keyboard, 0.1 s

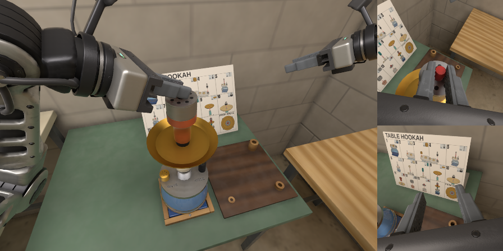R 288 193 449, -58 57 58, 70 0 71, 46. L -16 153 257, 72 49 48, 56 0 -83, 16. Base. Head 0 43. Camera 562, 0 68 73, 100 0 0

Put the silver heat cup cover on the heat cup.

L> z15
